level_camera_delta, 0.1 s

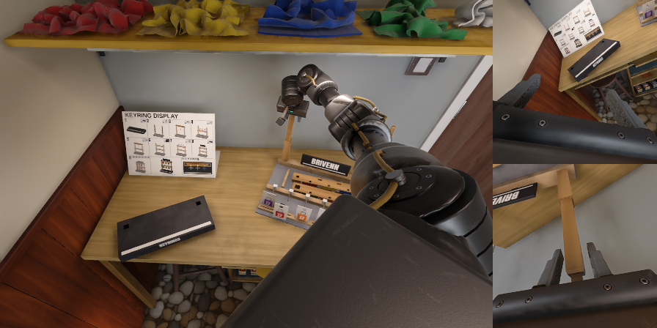R 191 570 820, 20 85 49, -93 0 38, 41. L -303 557 27, -12 30 95, 71 70 -13, 110. Base. Head -45 46. Camera 825, 0 72 70, 100 0 0

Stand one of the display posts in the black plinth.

R500500500500500500467 L500500500 B500500500 E500500
